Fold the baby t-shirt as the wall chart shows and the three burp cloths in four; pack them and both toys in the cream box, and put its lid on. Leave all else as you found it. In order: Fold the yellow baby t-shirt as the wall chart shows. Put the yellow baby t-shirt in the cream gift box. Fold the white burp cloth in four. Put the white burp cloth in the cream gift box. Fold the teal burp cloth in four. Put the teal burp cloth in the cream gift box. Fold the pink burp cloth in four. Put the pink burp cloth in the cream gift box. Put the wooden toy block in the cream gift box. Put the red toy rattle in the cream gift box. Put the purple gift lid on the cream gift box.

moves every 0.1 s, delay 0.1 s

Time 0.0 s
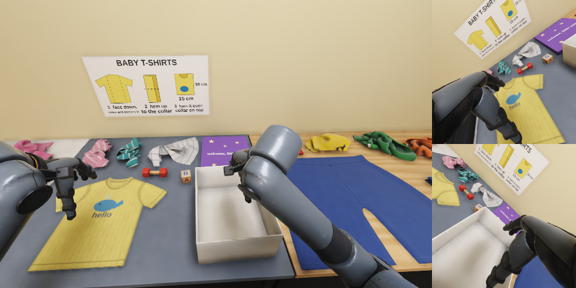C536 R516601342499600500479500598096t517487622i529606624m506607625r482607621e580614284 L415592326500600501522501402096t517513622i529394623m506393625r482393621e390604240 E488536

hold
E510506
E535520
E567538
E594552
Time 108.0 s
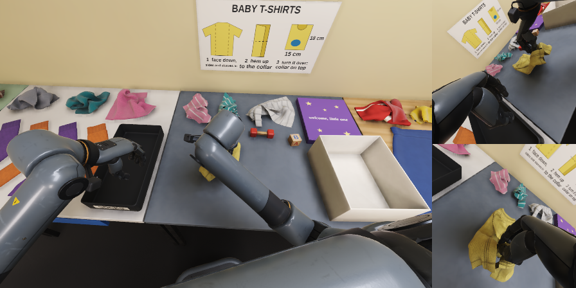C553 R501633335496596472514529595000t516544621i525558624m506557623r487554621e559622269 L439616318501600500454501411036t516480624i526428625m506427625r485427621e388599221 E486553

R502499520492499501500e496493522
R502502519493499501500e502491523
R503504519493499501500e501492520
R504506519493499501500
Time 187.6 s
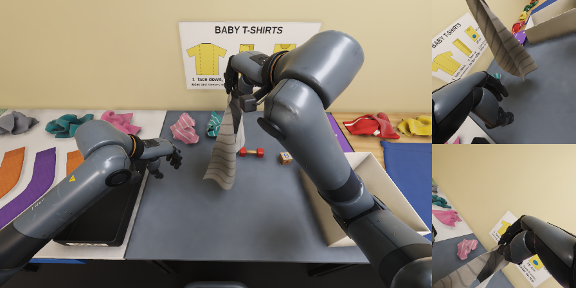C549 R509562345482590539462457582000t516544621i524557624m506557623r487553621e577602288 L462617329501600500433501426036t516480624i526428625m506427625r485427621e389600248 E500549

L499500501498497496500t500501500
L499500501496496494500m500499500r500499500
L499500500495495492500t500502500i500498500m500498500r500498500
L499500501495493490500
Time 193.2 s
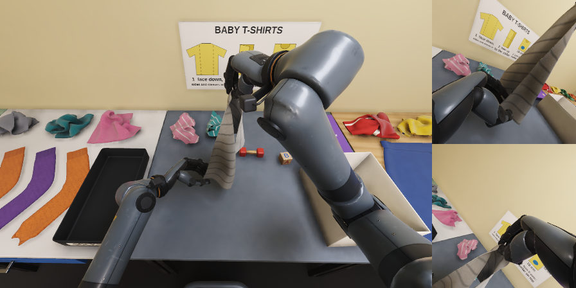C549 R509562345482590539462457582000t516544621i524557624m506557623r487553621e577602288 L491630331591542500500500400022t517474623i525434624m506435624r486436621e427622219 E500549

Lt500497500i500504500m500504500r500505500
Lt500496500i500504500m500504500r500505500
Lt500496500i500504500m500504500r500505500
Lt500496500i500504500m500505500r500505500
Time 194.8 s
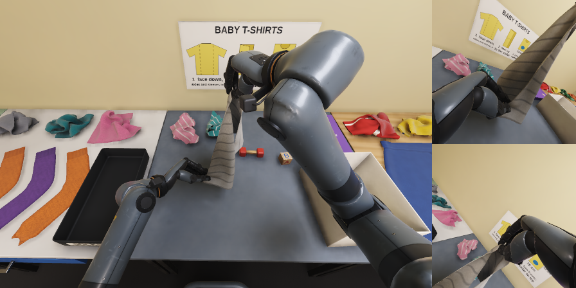C549 R509562345482590539462457582000t516544621i524557624m506557623r487553621e577602288 L491630331591542500500500400000t516461624i524450625m506451625r487452621e427622219 E500549

hold
hold
hold
hold
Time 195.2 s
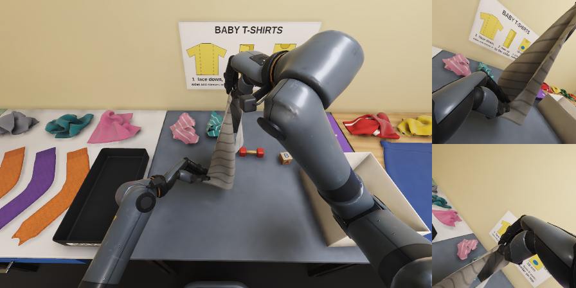C549 R509562345482590539462457582000t516544621i524557624m506557623r487553621e577602288 L491630331591542500500500400000t516460624i524451624m506452625r487452621e427622219 E500549

hold
hold
hold
hold
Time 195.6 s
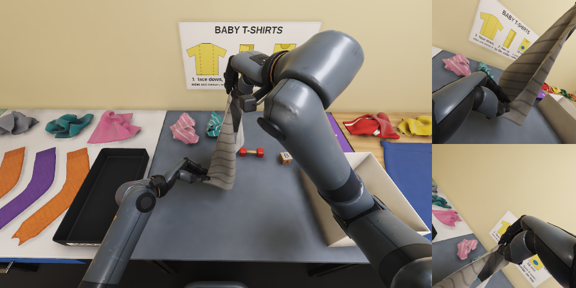C549 R509562345482590539462457582000t516544621i524557624m506557623r487553621e577602288 L491630331591542500500500400000t516460624i524451624m506452625r487452621e427622219 E500549

hold
hold
hold
hold
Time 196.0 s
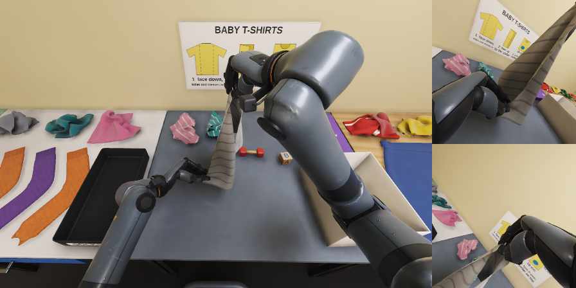C549 R509562345482590539462457582000t516544621i524557624m506557623r487553621e577602288 L491630331591542500500500400000t516460624i524451624m506452625r487452621e427622219 E500549

hold
hold
hold
hold
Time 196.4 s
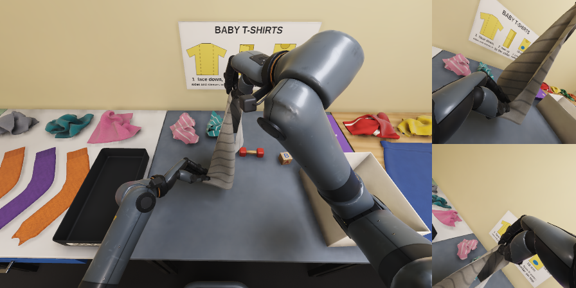C549 R509562345482590539462457582000t516544621i524557624m506557623r487553621e577602288 L491630331591542500500500400000t516460624i524451624m506452625r487452621e427622219 E500549

hold
hold
hold
hold
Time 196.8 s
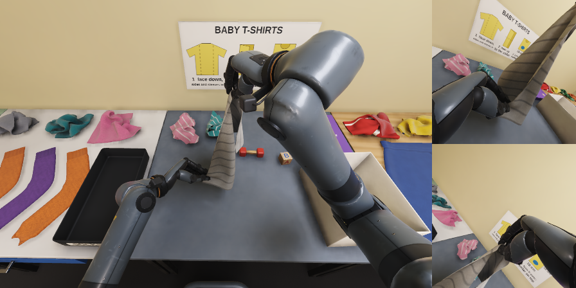C549 R509562345482590539462457582000t516544621i524557624m506557623r487553621e577602288 L491630331591542500500500400000t516460624i524451624m506452625r487452621e427622219 E500549

hold
hold
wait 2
L501500500e482496503
Le465491508
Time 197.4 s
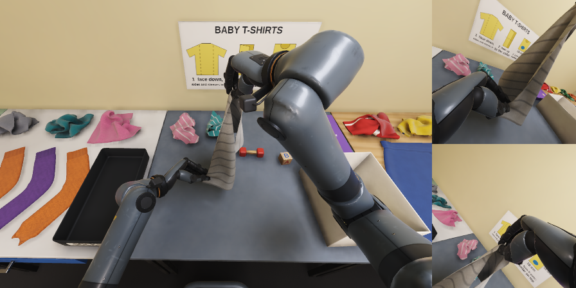C549 R509562345482590539462457582000t516544621i524557624m506557623r487553621e577602288 L491630331591542500500500400000t516460624i524451624m506452625r487452621e425622219 E500549

L500501499e459488511
Le461486513
Le463484514
Le467483516
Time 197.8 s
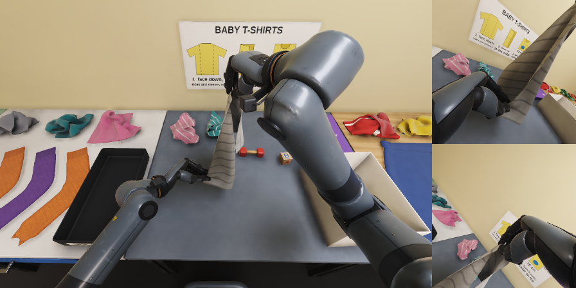C549 R509563345482590539462457582000t516544621i524557624m506557623r487553621e578602287 L491630331591542500500500400000t516460624i524451624m506452625r487452621e412618223 E500549

L501500499e471484516
Le474484515
Le478484515
L500501500e481485514
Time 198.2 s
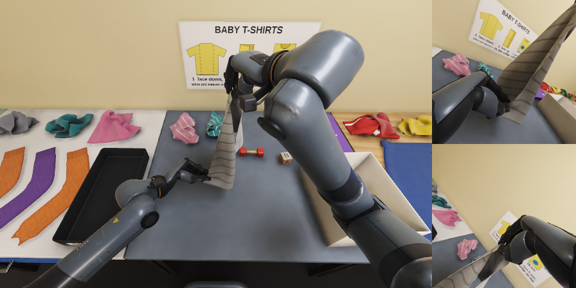C549 R509562345482590539462457582000t516544621i524557624m506557623r487553621e577602288 L491630331591542500500500400000t516460624i524451624m506452625r487452621e397609231 E500549

Le484486513
Le486487513
L500500499e488488511
R501500499499500500500 L497499499500500501500e490489507
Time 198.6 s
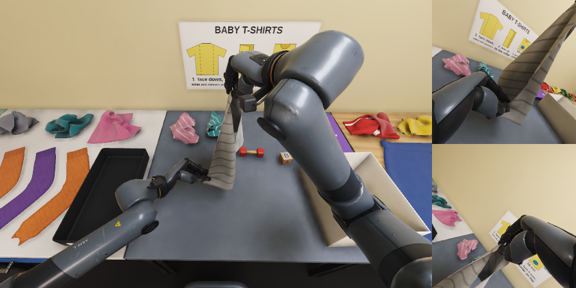C549 R509562345482590539462457582000t516544621i524557624m506557623r487553621e577602288 L490630331591542500500500400000t516460624i524451624m506452625r487452621e391603237 E500549

R504500498 L494496499500501502500
R507500498498500499500 L489493499501501504500
R509501497 L484491499502502506500
R510502496497500498500 L480489499503502508500
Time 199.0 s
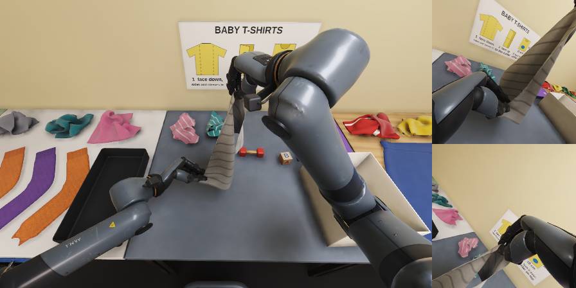C549 R511563344483591537461459583000t516544621i524557624m506557623r487553621e578602287 L487628331589546500499501400000t516460624i524451624m506452625r487452621e387599238 E500549

R511504496496500498500 L478487500503502509500e479467506
R511504496496500498500 L478484500503503510500t506467483
R511505496497500498500 L479483500503503510500
R510506496497500498500 L480482500503502510500
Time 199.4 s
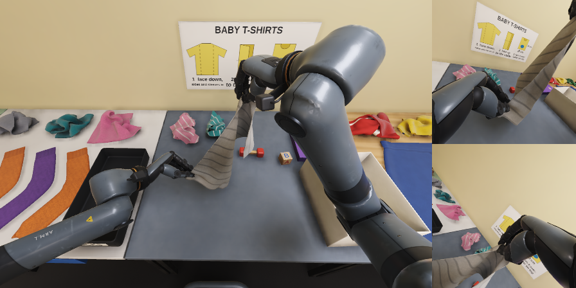C549 R516564342485594532460465585000t516544621i524557624m506557623r487553621e579602286 L477622331581558499495505400000t515459623i524451624m506452624r487452621e378585240 E500549

R509508495496500499500 L480481500503502510500
R508509494496500499500 L481480500503503510500
R508509494496500498500e499506494 L482480500503503509500
R507510495496500498500e490511493 L482479501503503510500
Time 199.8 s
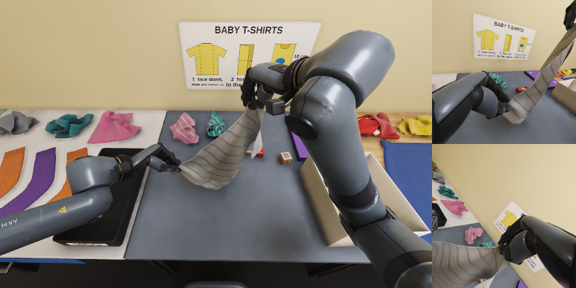C549 R520568340487595527460470586000t516544621i524557624m506557623r487553621e581604284 L468614331572570499491509401000t515459623i524451624m506452624r487452621e372567242 E500549

R505511495497500498500e481515492 L483479501503503510500
R504512494497501498500e478516492 L484477501503503510500
R504512494496501498500e478514492 L484477501503502510500
R503512494496500498500e480512491 L486476501503502510500
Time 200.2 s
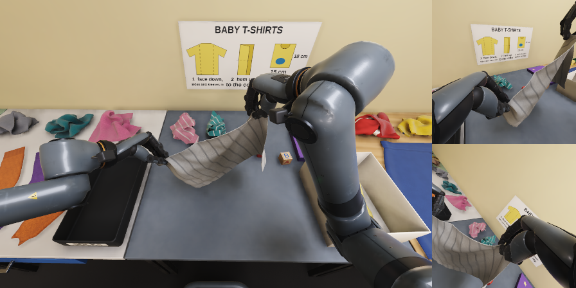C549 R522573337490597522459475588000t516545621i524557624m506557623r487553621e575609280 L461604331561580500485511402000t515459623i524451624m506452624r487452621e372545242 E500549

R501513494496500498500e483511490 L489476501503503510500
R500514494496500498500e487510490 L491476501503503510500
R499515494496500498500i499482492e491508490 L490474501503503510500
R497514494497500498500e494507491 L491476501502503509500
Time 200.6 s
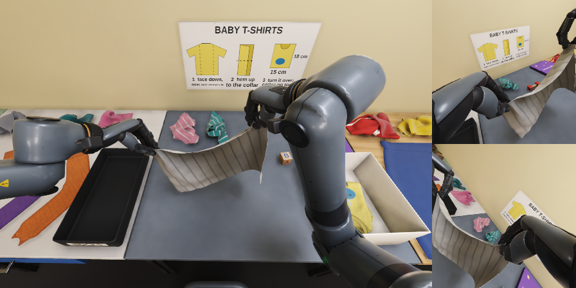C549 R523579335492598517459482589000t516545621i524557624m506557623r487553621e567614276 L455594332548588502480513403000t515459623i524451624m506452624r487452621e379520242 E500549

R497512494497500499500e496506492 L493479501502502508500
R498509495497500499500e498504494 L496483501502502507500
R498507497e500502496 L497488501502501505500
R498504499 L498494501
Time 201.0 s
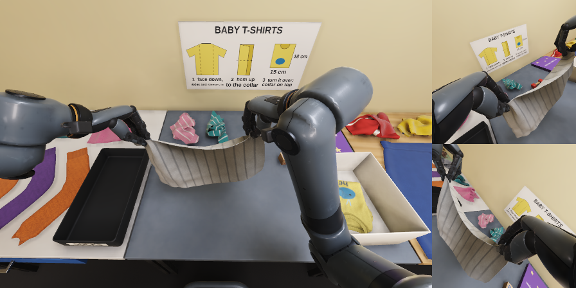C549 R521584332494599513458486590000t516545621i524557624m506557623r487553621e565617272 L452585332537593504475514404000t515459623i524451624m506452624r487452621e391503238 E500549

hold
hold
hold
hold
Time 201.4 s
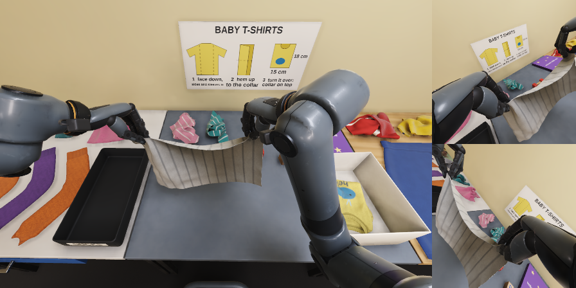C549 R521585332494599513458486590000t516545621i524557624m506557623r487553621e565617272 L452585332537593504475514404000t515459623i524451624m506452624r487452621e391503237 E500549

hold
hold
hold
hold
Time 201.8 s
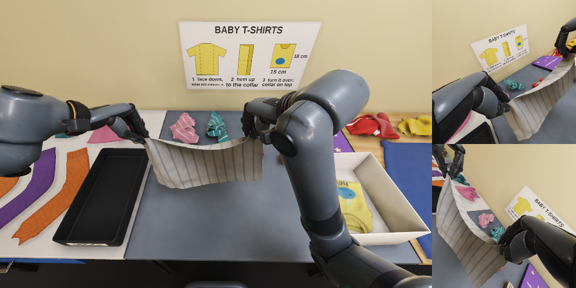C549 R521585332494599513458486590000t516545621i524557624m506557623r487553621e565617272 L452585332537593504475514404000t515459623i524451624m506452624r487452621e391503238 E500549

hold
hold
hold
hold
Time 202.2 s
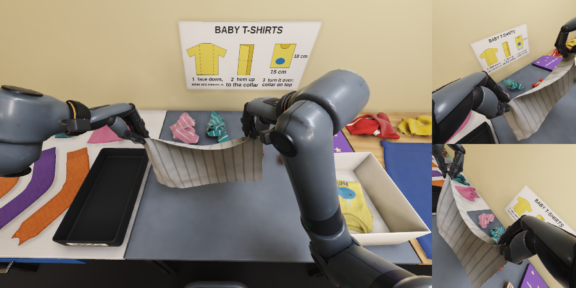C549 R521585332494599513458486590000t516545621i524557624m506557623r487553621e565617272 L452585332537593504475514404000t515459623i524451624m506452624r487452621e391503238 E500549

hold
hold
hold
hold
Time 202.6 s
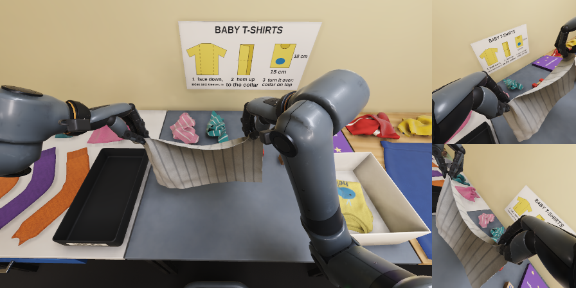C549 R521585332494599513458486590000t516545621i524557624m506557623r487553621e565617272 L452585332537593504475514404000t515459623i524451624m506452624r487452621e391503238 E500549

hold
hold
hold
hold
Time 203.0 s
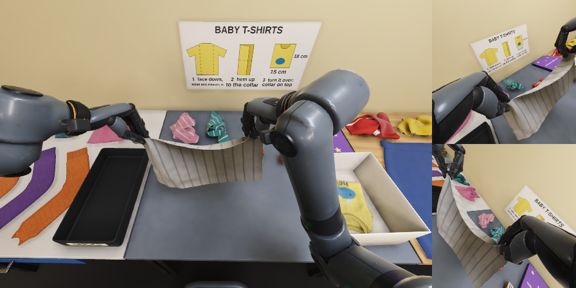C549 R521585332494599513458486590000t516545621i524557624m506557623r487553621e565617272 L452585332537593504475514404000t515459623i524451624m506452624r487452621e391503238 E500549

hold
hold
hold
hold
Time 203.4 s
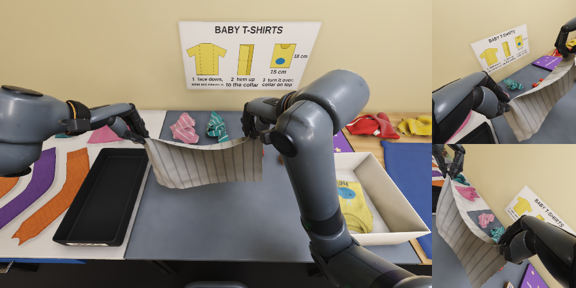C549 R521585332494599513458486590000t516545621i524557624m506557623r487553621e565617272 L452585332537593504475514404000t515459623i524451624m506452624r487452621e391503238 E500549

hold
hold
hold
hold
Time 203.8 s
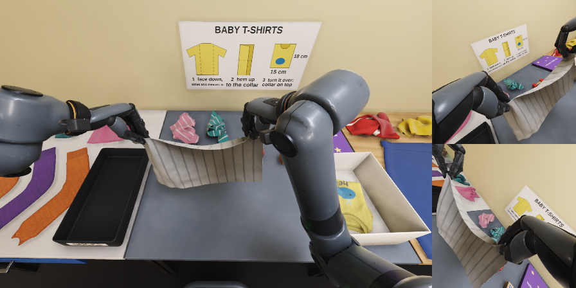C549 R521585332494599513458486590000t516545621i524557624m506557623r487553621e565617272 L452585332537593504475514404000t515459623i524451624m506452624r487452621e391503238 E500549

hold
hold
R500503499e497502497 L499501499499500499500
R499506497499500500500e493504493 L498502497499500497500e494506499
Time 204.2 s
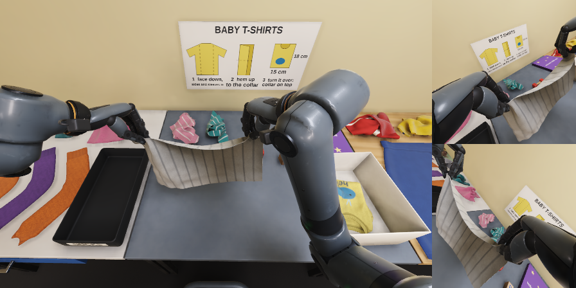C549 R521585332494599513458486590000t516545621i524557624m506557623r487553621e565617272 L452585332537593504475514404000t515459623i524451624m506452624r487452621e391503238 E500549

R498509495498500499500e490506489 L496504496498500495500e489511497
R497512494e489507486 L495506495498499494500e488514497
R497516493498500499500e489509483 L495509493497499493500
R498517493498500499500e490509481 L495511492496499491500
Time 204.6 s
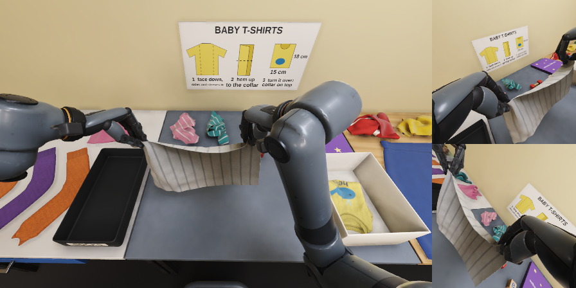C549 R521589330495599510458488590000t516545621i524557624m506557623r487553621e562619267 L451587330544590502477513403000t515459623i524451624m506452624r487452621e388507236 E500549

R499518493498500499500e493508480 L496512493496499490500
R499519493498500499500e496507480 L496513493497499491500
R498519493497499499500e500506481 L497514493496499491500
R499519493497500499500e503504482 L498515493496499491500
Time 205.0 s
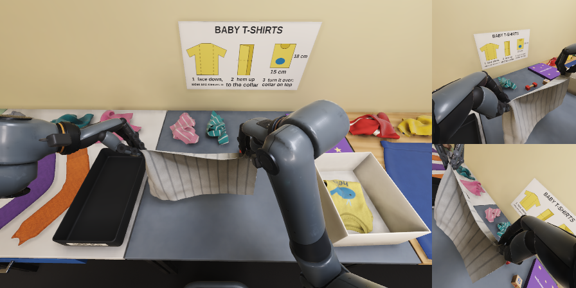C549 R520597327496600507458492590000t516545621i524557624m506557623r487553621e558623259 L449592327556583498480511403000t515459623i524451624m506452625r487452621e382515234 E500549

R500519494498500499500e504504481 L498516494497500493500
R500519494499500499500e503505479 L500516493498500495500
R500520493e501505476 L500518493499499497500
R500520493e501504475 L500519493
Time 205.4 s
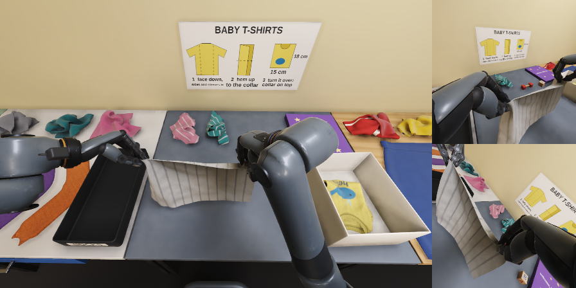C549 R520606324498600505458495590000t516545621i524557624m506557623r487553621e560625250 L449599324564577495482509402000t515459623i524451625m506452625r487452621e379521235 E500549

R500518495e510501481 L500518495
R500516499e519499489 L500517499
R501515507e515499496 L501515506
R501513513e508499502 L500513513
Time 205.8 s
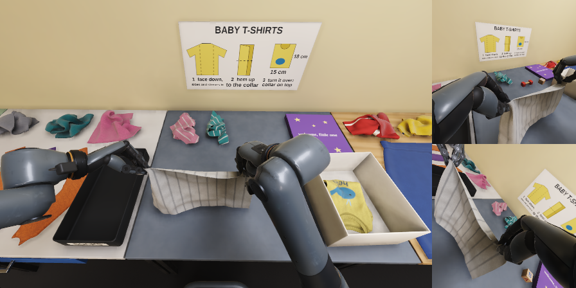C549 R520613323498600505458495591000t516545621i524557624m506557623r487553621e564625243 L448607323564576496483509402000t515459623i524451625m506452625r487452621e376526236 E500549

R500511518e508498508 L500512518
R500510521e507498511 L499511520
R500510520 L500509520500500502500
R501509519 L501508519501500505500
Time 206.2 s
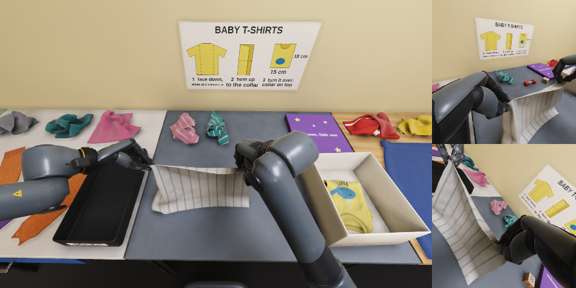C549 R520618331498600504458495591000t516545621i524557624m506557623r487553621e567624245 L449612331564577495483509402000t515459623i524451625m506452625r487452621e374533243 E500549

R501509518e506497511 L501508518501500507500
R500508518e508497512 L500507518502499509500
R501508518 L500506519502499509500e503503520
R501507518 L501508517501499509500e505499523
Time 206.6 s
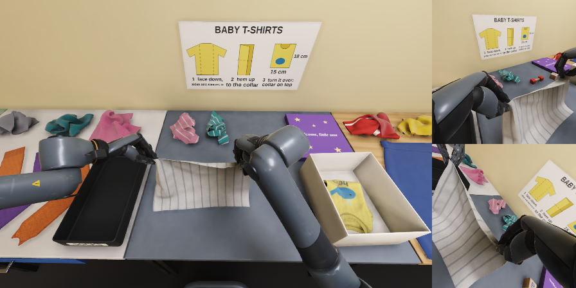C549 R520622339498600504458495590000t516545621i524557624m506557623r487553621e569623250 L449616339555583497482509402000t515459623i524451625m506452625r487452621e374537250 E500549

R499508518 L501507518502500510500e505497522
R500508518 L501508518502500509500
R501509518 L502508517501499508500
R501509518 L502508517501499507500
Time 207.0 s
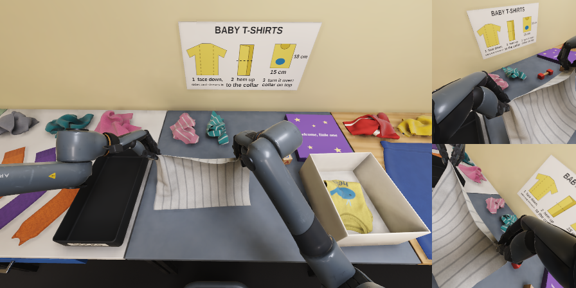C549 R520626347498600504458495590000t516545621i524557624m506557623r487553621e569623254 L449620347544590500482508402000t515459623i524451625m506452624r487452621e376537259 E500549

R500509517 L501509517502500506500
R500509517 L500510517502500506500
R500510517 L501510517501499506500
R500510517 L501509517501499506500
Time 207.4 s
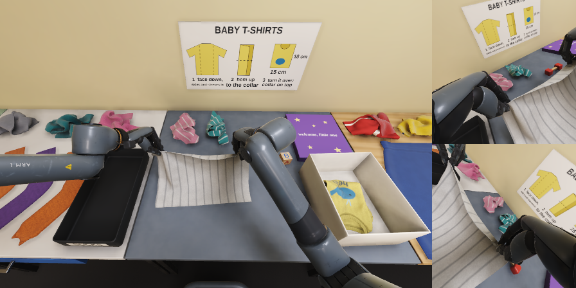C549 R520630354498600504458495590000t516545621i524557624m506557623r487553621e568622259 L449624354536593501482508402000t515459623i524451625m506452624r487452621e378539267 E500549

R501510517 L501510517501499506500
R501511517 L501510516502499506500
R500511517 L501510516502500505500
R500511516 L501511516501500505500e510503518
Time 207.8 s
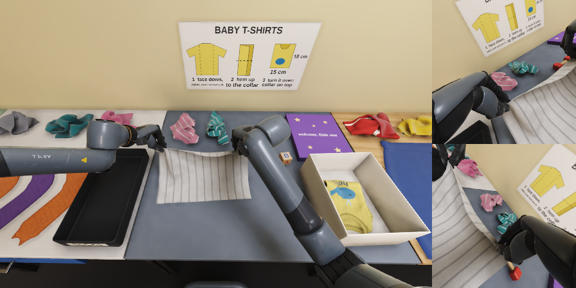C549 R520635362498600504458495590000t516545621i524557624m506557623r487553621e567620263 L449628362528596503482509402000t515459623i524451625m506452624r487452621e381541275 E500549

R500510516 L501512516501500505500
R501511516 L501511516501500504500
R500511514 L500511513501499504500
R500510512 L500509511501499503500
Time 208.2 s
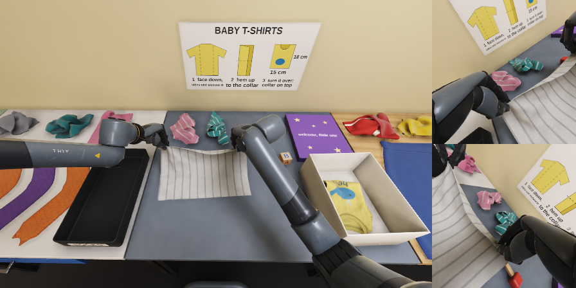C549 R520640369498600504458495590000t516545621i524557624m506557623r487553621e566619267 L449634369522598504482508402000t515458623i524451625m506452624r487452621e385544282 E500549

R500506509 L501507508501500502500
R500504506 L500504506501500502500
L501502503
hold
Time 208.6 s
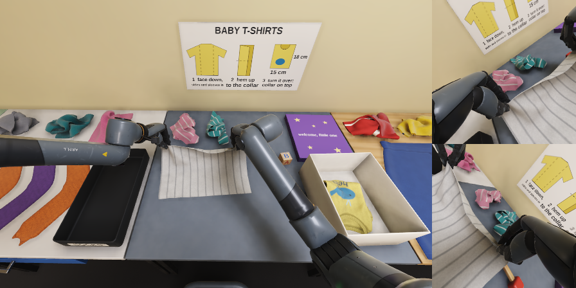C549 R520643372498600504458495590000t516545621i524557624m506557623r487553621e565618269 L449636372518598505482509402000t515458623i524451625m506452624r487452621e387546285 E500549

hold
hold
hold
R500500499 L500500497
R501500497500499500500 L500500494501499500500
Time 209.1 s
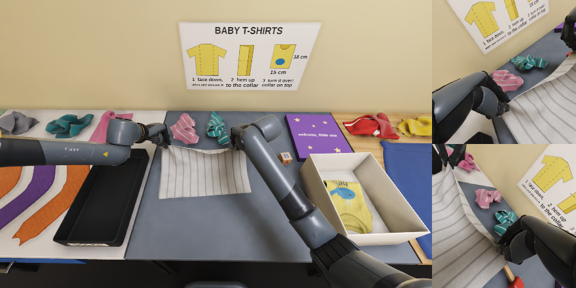C549 R520643372498600505458495590000t516545621i524557624m506557623r487553621e565618269 L449637372518598505482509402000t515458623i524451625m506452624r487452621e387546285 E500549

R501500494500498500500 L500500491502498500500
R501501492500497500500 L500501488503497501500
R501501491500497500500 L501501485503496501500
R502501490500497500500 L501502484503496501500
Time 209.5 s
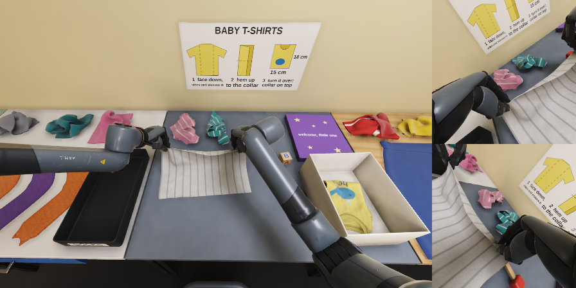C549 R520643370498600505455495589000t516545621i524557624m506557623r487553621e567618268 L449637368517598509486512402000t515458623i524451625m506452624r487452621e385548283 E500549

R502502489500497500500 L501502484504496500500
R502503489500496500500 L501502484504496500500
R501502489500496501500 L501503484504497501500m500510495
R501503488500497501500 L502504484504497502500e497503495
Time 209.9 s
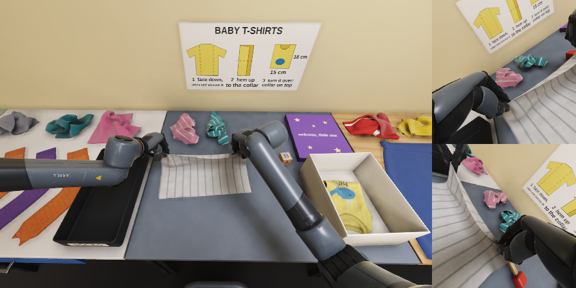C549 R521644365498600505450495586000t516545621i524557624m506557623r487553621e569619264 L449638361516598515491517402000t516459623i524451625m506453624r487452621e382552277 E500549

R502503488500498500500 L501505484503497502500e497502494
R502505488499497499500i499483493 L501505484503497502500
R501505488500497500500 L501506483504497502500
R501506488500497500500 L501507484504498502500
